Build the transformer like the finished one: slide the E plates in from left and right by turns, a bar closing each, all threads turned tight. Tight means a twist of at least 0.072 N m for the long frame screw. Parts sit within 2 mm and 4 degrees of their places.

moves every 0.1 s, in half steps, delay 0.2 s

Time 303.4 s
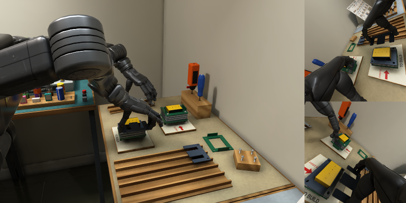C524 R491606432507600502594492533091t516475617i521582626m504582626r487617616l472614595e470519354 L486602481507600496414508550096t515520619i521387620m504401625r487386618l472389597e399552542

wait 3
R497516498
R496532500503500499500
R495540504e517552499
R496532510
R495520511502500501500 L498498496502500501500
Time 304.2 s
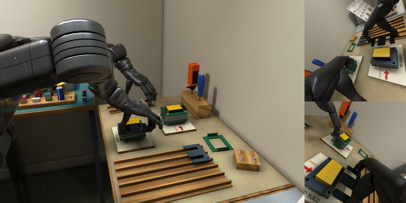C524 R491609432507600503594492533091t516475617i521582626m504582626r487617616l472614595e471522355 L486602481507600496414508550096t515520619i521387620m504401625r487386618l472389597e399552542

R493504515
R491496518
R488496523
R487500525
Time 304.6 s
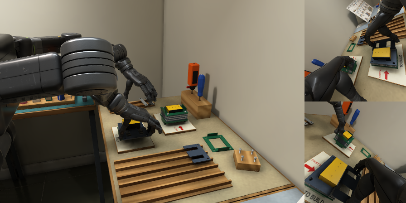C524 R490614434507600504594492533091t516475617i521582626m504582626r487617616l472614595e473528356 L486602481506600497414507550096t515520619i521387620m504401625r487386618l472389597e399552542

R488500523
hold
R495498504 L498498499
hold
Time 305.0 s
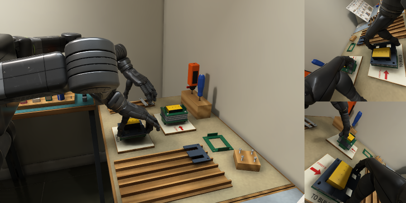C524 R488614439507600504594492533091t516475617i521582626m504582626r487617616l472614595e473529361 L486602481506600497414507550096t515520619i521387620m504401625r487386618l472389597e399552542

hold
Rt500501500i500511500m500513501
Ri500514499m500514501
R498496499i499514498m500514500
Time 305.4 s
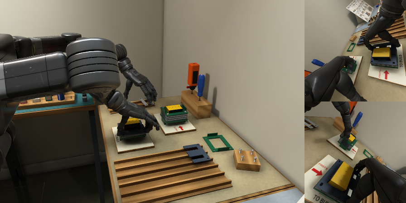C524 R488614440507600504594492533092t516476617i521582626m504582626r487617616l472614595e473529361 L486602481506600497414507550096t515520619i521387620m504401625r487386618l472389597e399552542

Ri500507499m500511499
R501498498t500499500i500499500m500504499
Ri500496501m500500499
Ri500496501
